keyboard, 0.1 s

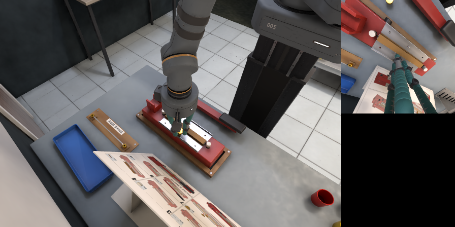R 14 579 357, 1 100 0, 80 -1 59, 21. Base. Camera 665, -2 80 59, 100 3 0

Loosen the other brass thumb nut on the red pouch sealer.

> q13 x9
